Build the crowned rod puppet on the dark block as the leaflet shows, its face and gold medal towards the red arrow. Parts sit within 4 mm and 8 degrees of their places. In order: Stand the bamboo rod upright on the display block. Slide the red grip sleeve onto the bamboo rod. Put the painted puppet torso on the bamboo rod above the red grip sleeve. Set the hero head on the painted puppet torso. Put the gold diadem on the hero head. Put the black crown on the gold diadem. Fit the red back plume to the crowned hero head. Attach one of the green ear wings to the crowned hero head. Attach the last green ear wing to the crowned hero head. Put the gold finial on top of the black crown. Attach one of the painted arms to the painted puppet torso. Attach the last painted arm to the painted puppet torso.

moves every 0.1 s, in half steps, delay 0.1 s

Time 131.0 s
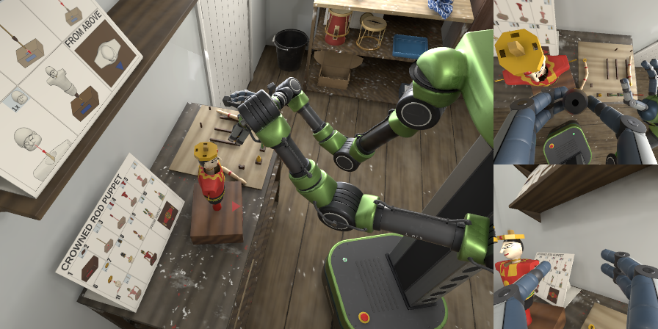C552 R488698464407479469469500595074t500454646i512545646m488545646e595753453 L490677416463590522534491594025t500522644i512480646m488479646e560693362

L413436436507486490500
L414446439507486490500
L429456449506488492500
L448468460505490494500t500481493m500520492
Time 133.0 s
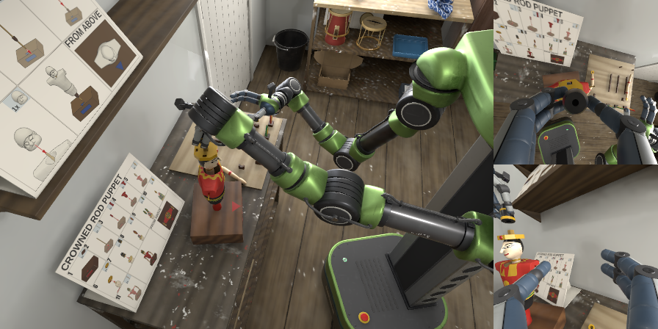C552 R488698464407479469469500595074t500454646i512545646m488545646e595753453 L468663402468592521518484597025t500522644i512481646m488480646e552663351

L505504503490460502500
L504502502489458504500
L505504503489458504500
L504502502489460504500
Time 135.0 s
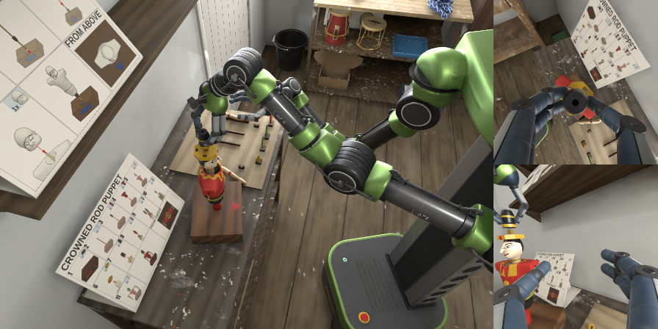C552 R488698464407479469469500595074t500454646i512545646m488545646e595753453 L469668403470589466430504572025t500522644i512481646m488480646e561662371

hold
L504498497502498501500
L504498497501496503500
L504500497
L504504497
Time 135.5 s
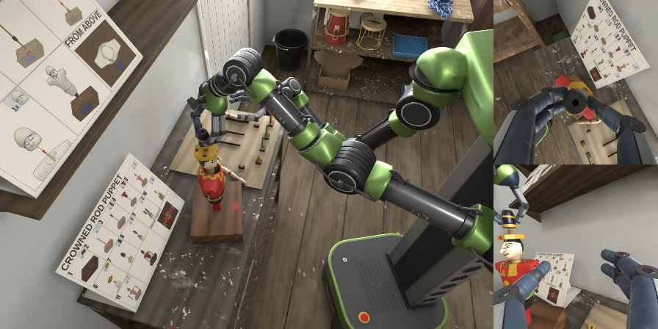C552 R488698464407479469469500595074t500454646i512545646m488545646e595753453 L468668403470589466430504571025t500522644i512481646m488480646e561662371

L504506497
L504506497
L504506497
L504506497
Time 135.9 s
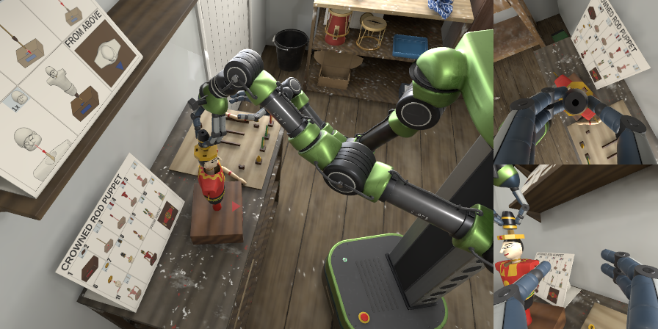C552 R488698464407479469469500595074t500454646i512545646m488545646e595753453 L468669403470589465429503570025t500522644i512481646m488480646e561663371

L504508497
L504508497
L502510496
L503510495503500499500
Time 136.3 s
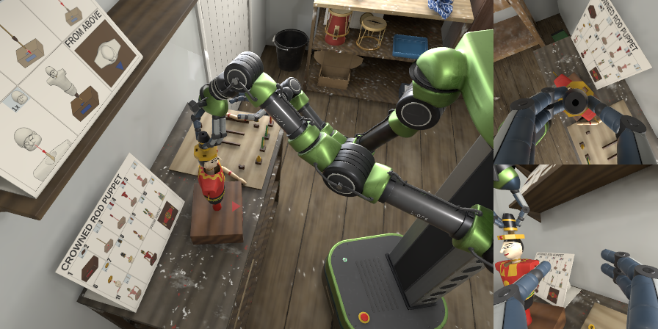C552 R488698464407479469469500595074t500454646i512545646m488545646e595753453 L468671403470589465429503570025t500522644i512481646m488480646e561665371

L503510495
L503510495
L502510496
L502510496
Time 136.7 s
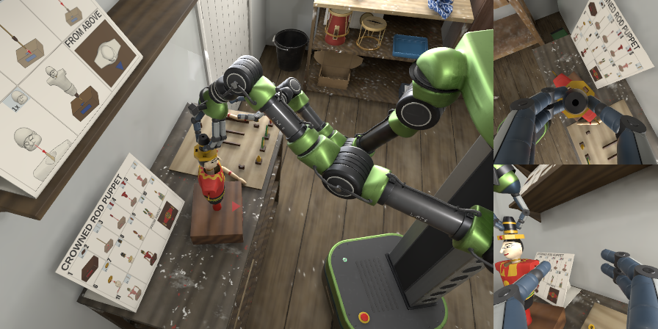C552 R488698464407479469469500595074t500454646i512545646m488545646e595753453 L468672403471589466429503570025t500522644i512481646m488480646e561667371

L502506496
hold
hold
Lt500490497i500509497m500511496
Lt500500501i500501500m500501500
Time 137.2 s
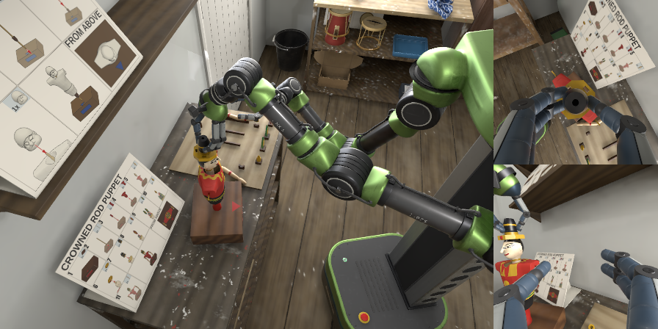C552 R489698464407479469469500595074t500454646i512545646m488545646e595753453 L468674403470589466429503570025t500522644i512481646m488480646e561668371

Lt500501500i500499500m500499500
Lt500502500i500497500m500497500
Lt500503499i500496500m500496500
Lt500508500i500490500m500491500
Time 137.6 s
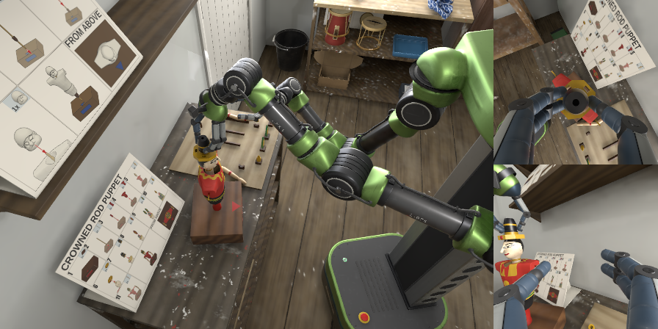C552 R488698464407479469469500595074t500454646i512545646m488545646e595753453 L468674403471589466429503570030t500525645i512478646m488477646e561668371

Lt500508500
Lt500505501
hold
hold
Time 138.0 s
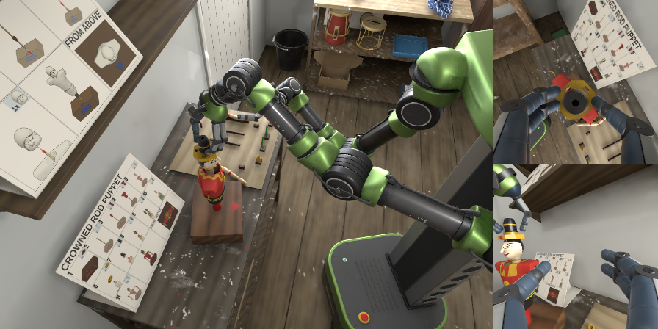C552 R488698464407479469469500595074t500454646i512545646m488545646e595753453 L468674403471589466429503570046t500532645i512469647m488470646e561668371

R511508505500502500500t500508500i500491501m500491501 L508486502
R524526520501506498500t500512500i500487501m500487501 L515464510
R540548537500512496500t500512500i500488500m500488500 L526442506500504504500
R557566553501518494500t500501500i500499500m500499500 L539428492498510513500
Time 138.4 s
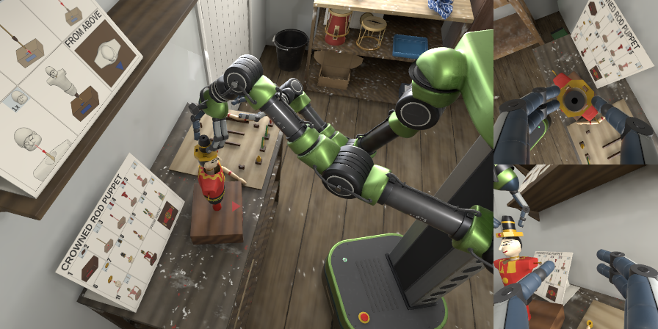C552 R490701466406480471471500596058t500462646i512537647m488537647e596754453 L469671404471590466429503570046t500532646i512469647m488469646e561667371

R567580560500522491500t500508499i500494499m500494499 L549432468497518521500
R569588564500524491500t500504500i500496500m500496500 L554444446495522529500
R570590567500524491500t500507499i500494499m500494499 L558460430495526533500
R570590567500524491500t500514497i500488498m500488498 L558470424494526535500
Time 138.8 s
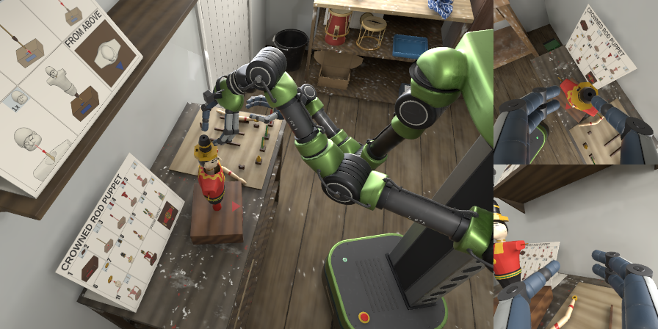C552 R502715477402485484484501599045t500468645i512531647m488531647e608758448 L477659399455584469438495578046t500532646i512469647m488469646e562675372

R569590568501524489500t500501500i500499500m500499500 L557480423494528535500
R569590568501524489500t500497501 L557486423494528535500
R571590569501524489500i500505501m500505501 L558492424494528535500
R572590567500524491500 L558496424494526535500
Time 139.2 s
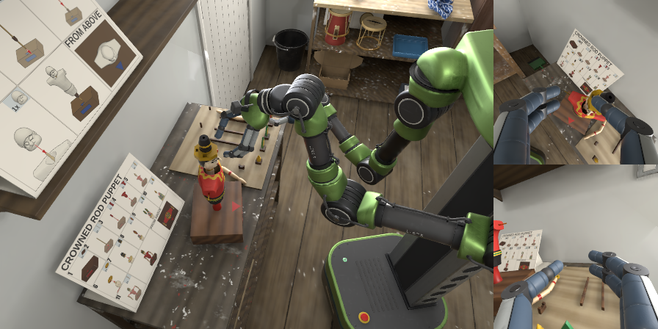C552 R514732490400491498498502600039t500471645i512528646m488528646e617760442 L486656386433570477455485588046t500532646i512469647m488469646e563695366

R569588568500524491500 L557500423494526535500
R569588568500524491500 L557502423494526537500
R568588568501524489500 L556502425494528537500
R564588566501524489500 L556502425494528535500
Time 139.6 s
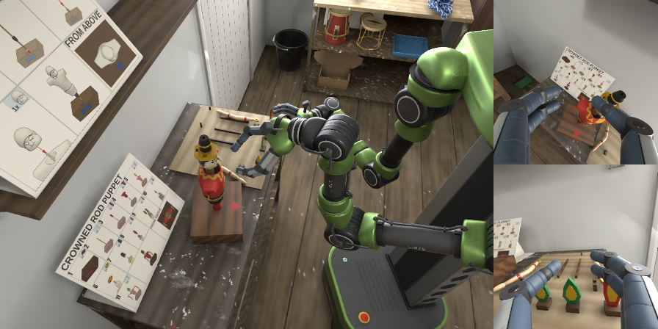C552 R526749504401496513513501599043t500469646i512529646m488529646e622761437 L496655373416552488474480595046t500532646i512469647m488469646e566711356

R543574558502520492500 L554502424494528535500
R511554547501514494500 L555502422496528536500
R491530533 L555504422496528536500
R488512516 L555504422496528536500
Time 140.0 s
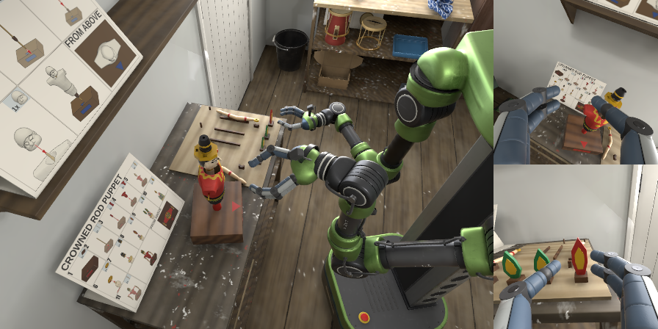C552 R532761514403500524524500597043t500469646i512530646m488529646e622761437 L505655360405532502495480598046t500532646i512469647m488469646e569725341

L554508424494528535500
R501498498500502500500 L554516424494528535500
L554536424496530536500
R503498499 L553558426496530536500
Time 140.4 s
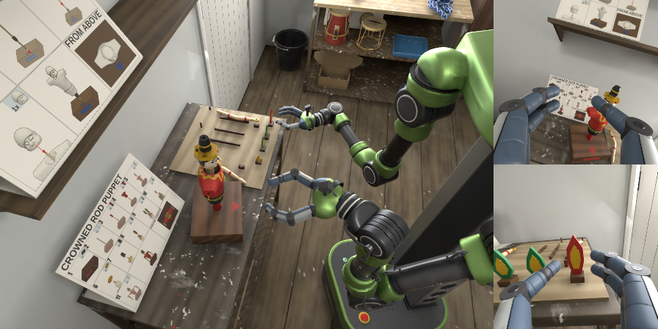C552 R531762515403501525525500597043t500469646i512530646m488529646e622760439 L514657347402511518516485598046t500532646i512469647m488469646e578737322

L548584432498526532500
L540606444499520526500
L531622457500514520500
L524628467499512515500
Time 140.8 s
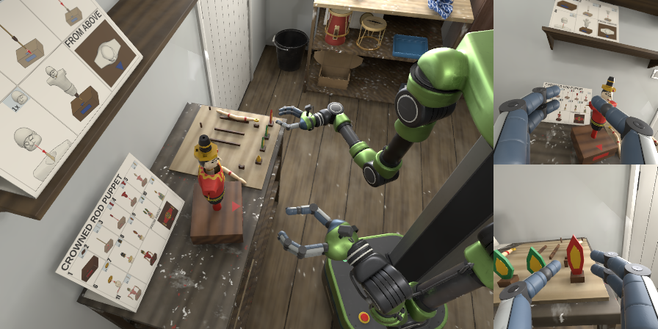C552 R531762515403501525525500597043t500469646i512530646m488529646e622760439 L522672337406494533533492594046t500532646i512469647m488469646e603752312

L521630470499510515500
L520632472498510513500
L520632472498510513500
L519628474498510513500
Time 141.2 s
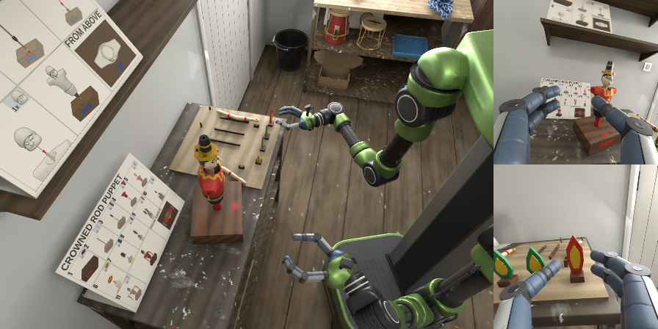C552 R531762515403501525525500597043t500469646i512530646m488529646e622760439 L526693332408487538539495592046t500532646i512469647m488469646e629760317

L517612477499508511500
L515588483498506508500
L510558487
L505530494499502502500
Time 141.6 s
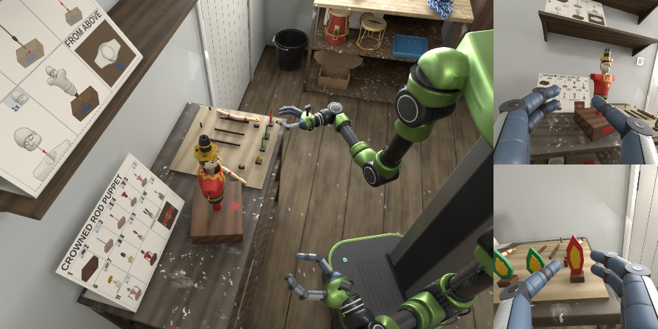C552 R531762515403501525525500597043t500469646i512530646m488529646e622760439 L529715328412481543544499590046t500532646i512469647m488469646e641761322

hold
hold
hold
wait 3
L500498500
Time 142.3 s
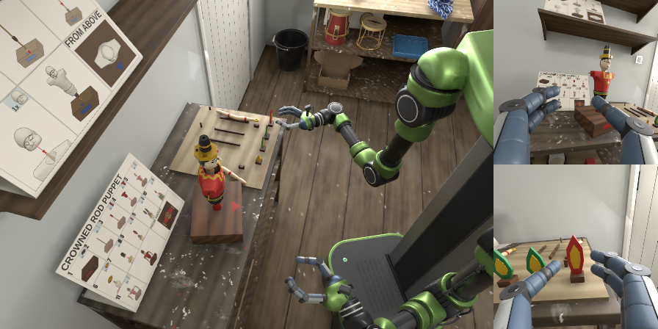C552 R531762515403501525525500597043t500469646i512530646m488529646e622760439 L529717328412480544545500589046t500532646i512469647m488469646e642761322

hold
hold
hold
R483498503
R463498509500498500500
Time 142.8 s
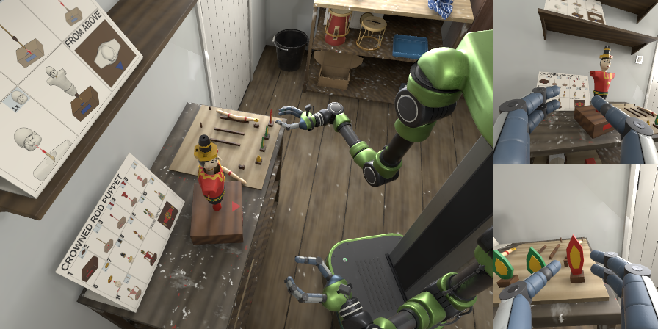C552 R531762515403501525525500597043t500469646i512530646m488529646e622760439 L529717328412480544545500589046t500532646i512469647m488469646e642761322

R453498511
R455500510
R472500507
hold
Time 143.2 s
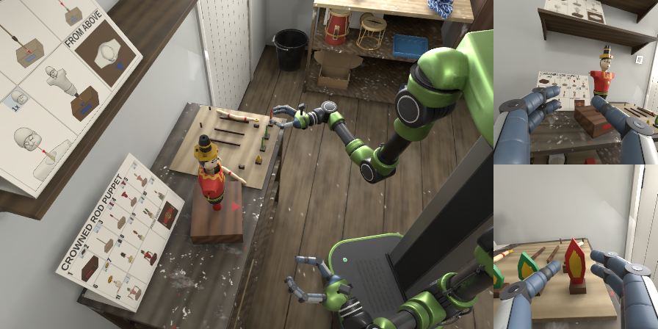C552 R524762517403501524524500597043t500469646i512530646m488529646e619760443 L529717328412480544545500589046t500532646i512469647m488469646e642761322

hold
Rt500505500i500496500m500496500
Ri500495500m500495500
Rt500505500
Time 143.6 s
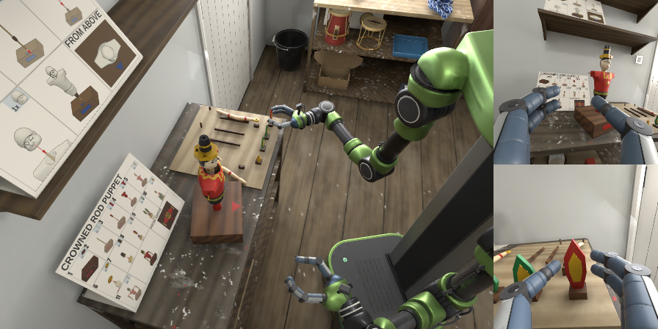C552 R522763517403501524524500597043t500469646i512530646m488529646e618760444 L529717328412480544545500589046t500532646i512469647m488469646e642761322

Rt500505500i500495500m500495500
Rt500505500i500495500m500495500
Rt500505500
Rt500501500i500495500m500499500
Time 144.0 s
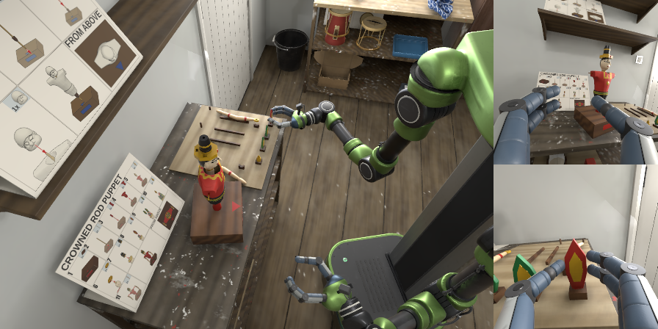C552 R522763517403501524524500597030t500476646i512523646m488523646e618760444 L529717328412480544545500589046t500532646i512469647m488469646e642761322

Rt500504499i500498500m500498500
Rt500509497i500495498m500494498
Rt500514495i500492497m500490497
R501496498i500490497
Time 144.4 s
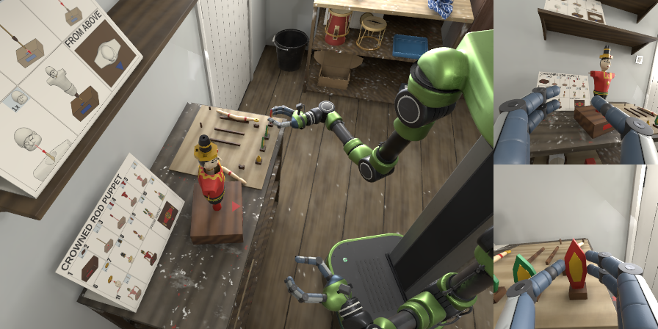C552 R522763517403501524524500597028t500478646i512522647m488523647e618760444 L529717328412480544545500589046t500532646i512469647m488469646e642761322

R501484498t500513496m500489497
R503474499i500489497
R502466501
R503468499
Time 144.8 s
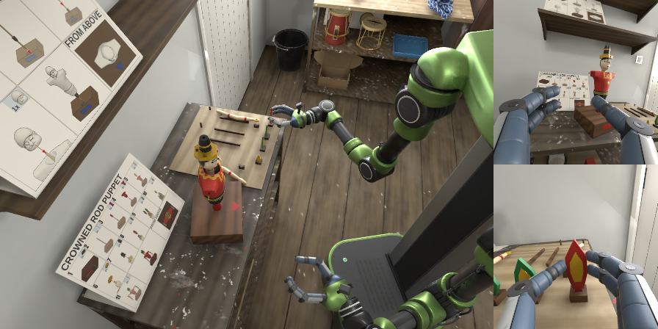C552 R522761517403501524524500597026t500479645i512522647m488522647e618760444 L529717328412480544545500589046t500532646i512469647m488469646e642761322

R503476499
hold
hold
hold
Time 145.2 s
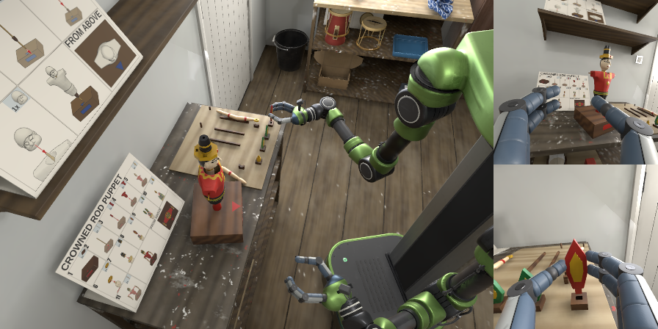C552 R522756517403501524524500597026t500479645i512522646m488522647e618760444 L529717328412480544545500589046t500532646i512469647m488469646e642761322

R495472497
R489444495
R480408491
R477388487500498500500
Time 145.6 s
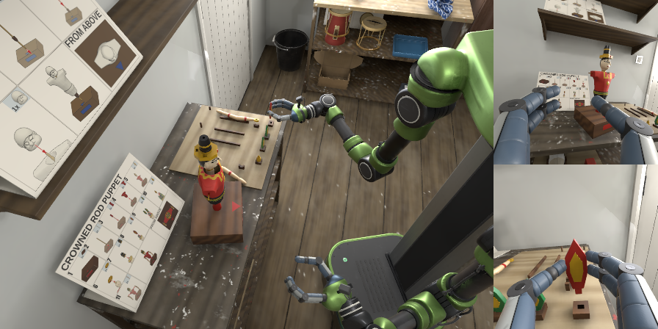C552 R521751517403501524524500597026t500479645i512522646m488522647e618760444 L529717328412480544545500589046t500532646i512469647m488469646e642761322

R476374486
R473370487
R473368487501498503500
R474366485
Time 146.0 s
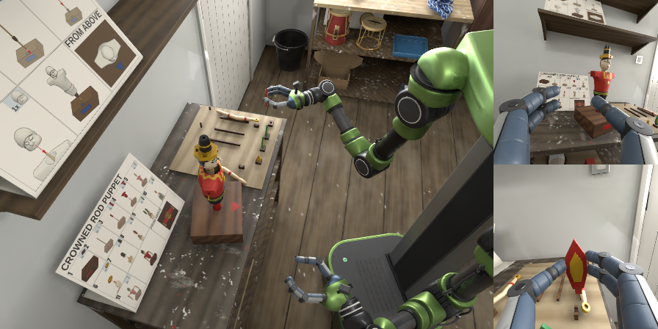C552 R516729515403502523523500597026t500479645i512522646m488522647e615759448 L529717328412480544545500589046t500532646i512469647m488469646e642761322

R474366485
R474368485500498500500
R474368485
R474368485
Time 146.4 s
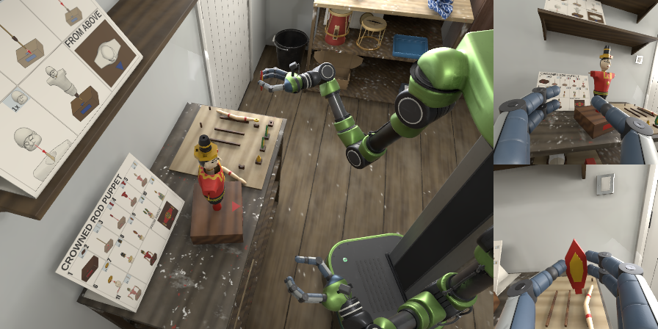C552 R510705512403502522522500598026t500479645i512522646m488522647e608756457 L529717328412480544545500589046t500532646i512469647m488469646e642761322

R473368487
R474366485501498503500
R472368480
R470372470501496503500
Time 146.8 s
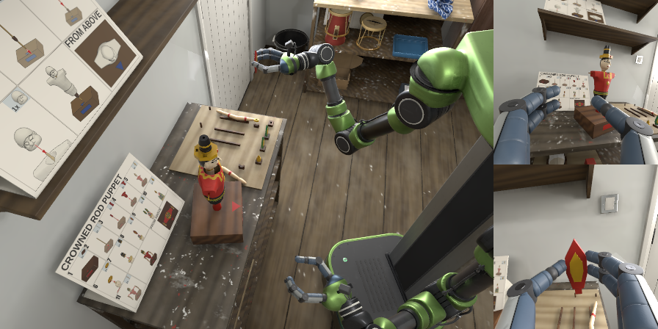C552 R505682510402501522522500598026t500479645i512522646m488522647e597748469 L529717328412480544545500589046t500532646i512469647m488469646e642761322

R461388451
R452408428500496500500
R445438405500494500500
R444464389500494500500
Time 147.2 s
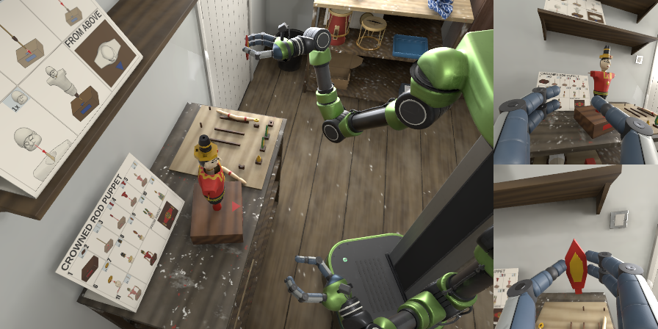C552 R497663501402501519519500598026t500479645i512522646m488522647e585738477 L529717328412480544545500589046t500532646i512469647m488469646e642761322

R444484380499494502500
R445494379501494503500
R445498379501492503500
R442498379500492500500
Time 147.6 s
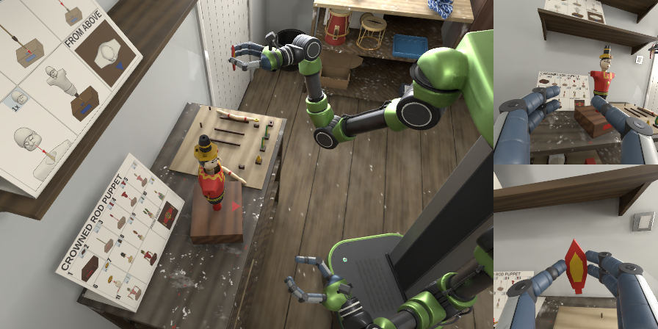C552 R487660480401501516516500599026t500479645i512522646m488522647e575737469 L529717328412480544545500589046t500532646i512469647m488469646e642761322

R443498378500492500500
R443498378500492500500
R445498379
R444498380500494500500
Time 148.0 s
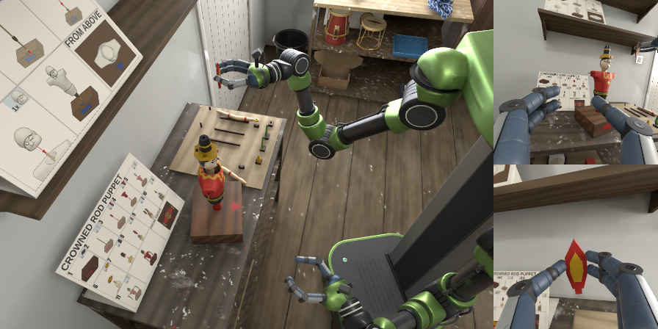C552 R476660458401501511511500599026t500479645i512522646m488522647e568737457 L529717328412480544545500589046t500532646i512469647m488469646e642761322

R444498380500492500500
R445498379502492501500
R450498377501492503500
R458498374499492502500
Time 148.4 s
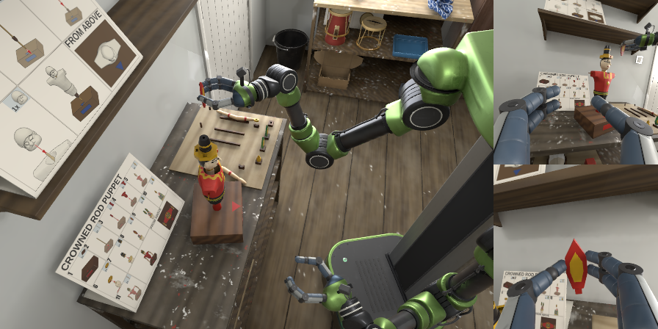C552 R465660436400501507507500600026t500479645i512522646m488522647e562736444 L529717328412480544545500589046t500532646i512469647m488469646e642761322

R474498373499492502500
R490498371500492500500
R507504382
R519508399500494500500
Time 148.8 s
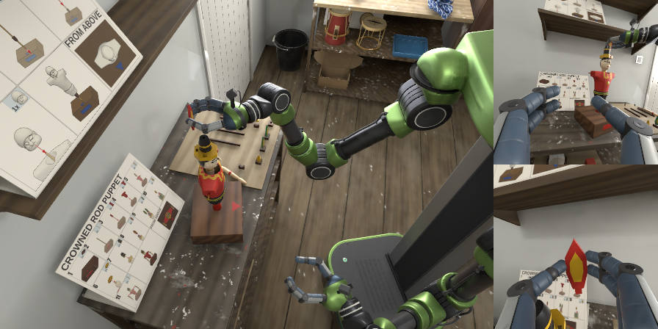C552 R461660413400500503503500600026t500479645i512522646m488522647e560735432 L529717328412480544545500589046t500532646i512469647m488469646e642761322

R518522433
R513532464t500511496m500488496
R505528489
hold
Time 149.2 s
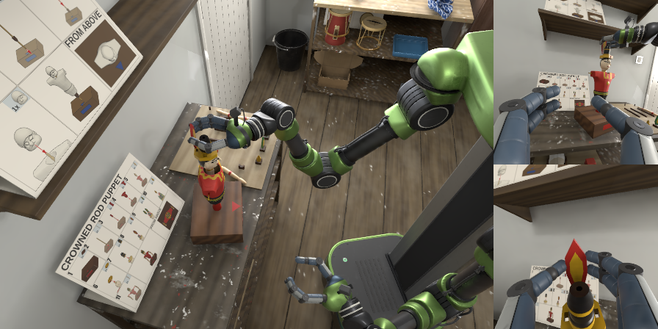C552 R463665402400500501501500600026t500479645i512522646m488522646e563737424 L529717328412480544545499589046t500532646i512469647m488469646e642761322

hold
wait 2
R504500502500498500500
R505500504501496503500
R504502506
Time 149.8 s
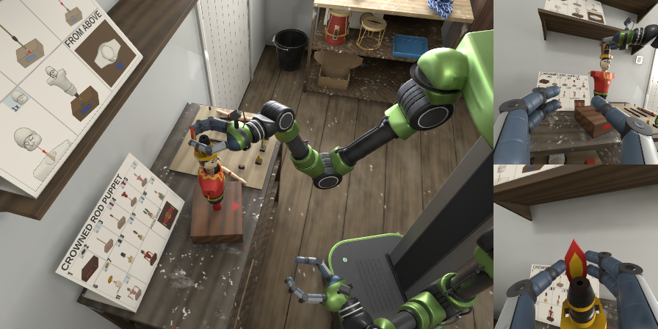C552 R463666402400500500500500600026t500478645i512521646m488522646e564739424 L529717328412480544545500589046t500532646i512469647m488469646e642761322

R503502504
R502504501
R502504501
R502506501
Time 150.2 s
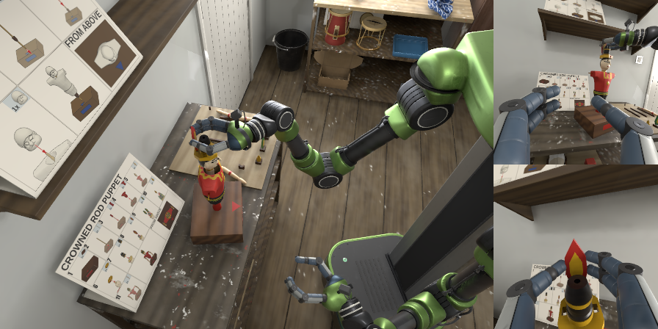C552 R463666402400499499499499600026t500478645i512521646m488522646e565739425 L529717328412480544545500589046t500532646i512469647m488469646e642761322

R502506501
R502508501
R503508499
R503508499
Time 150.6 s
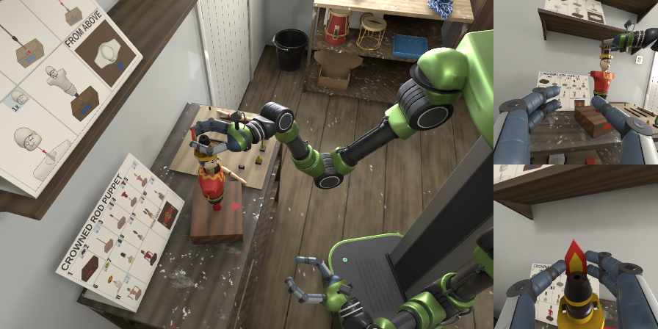C552 R463668402400499499499499600026t500478645i512521646m488522646e566740425 L529717328412480544545500589046t500532646i512469647m488469646e642761322

R501510498
R501510498
R501510498
hold
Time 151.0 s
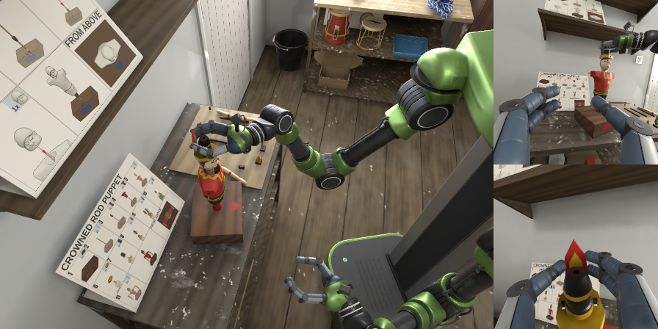C552 R463670402400499499499499600026t500478645i512521646m488522646e567741425 L529717328412480544545500589046t500532646i512469647m488469646e642761322

hold
hold
hold
hold
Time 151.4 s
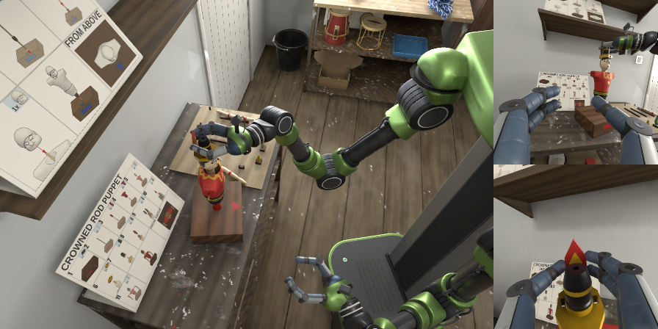C552 R463671402400499499499499600026t500478645i512521646m488522646e568741425 L529717328412480544545500589046t500532646i512469647m488469646e642761322

R504500502
hold
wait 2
Rt500509498i500492497m500492498
Rt500503499i500497499m500497499
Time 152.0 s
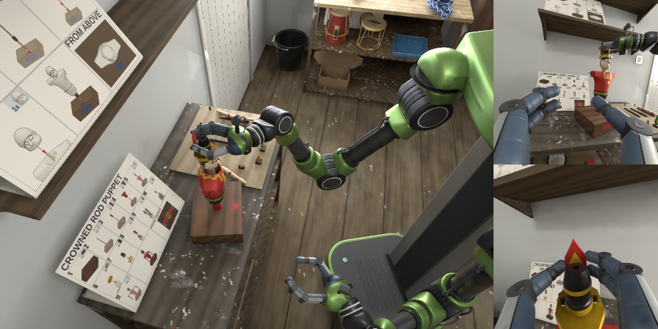C552 R463671402400499499499499600026t500478645i512521646m488522646e568742425 L529717328412480544545500589046t500532646i512469647m488469646e642761322

Rt500499500i500501500m500501500
Rt500498500i500502500m500502500
Rt500497500i500504500m500503500
R502498501t500496500i500504500m500504500
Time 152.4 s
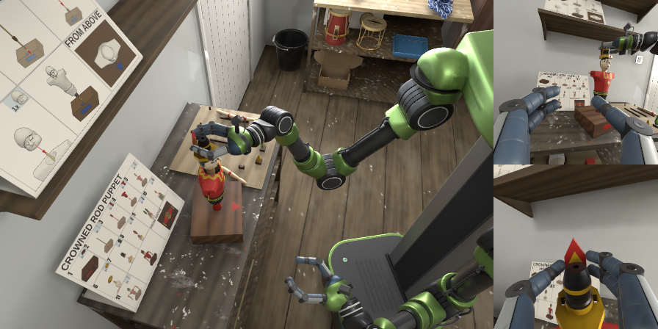C552 R463671402400499499499499600029t500476645i512523646m488523646e568742425 L529717328412480544545500589046t500532646i512469647m488469646e642761322

Rt500490500i500510500m500510500
Rm500508500
hold
hold
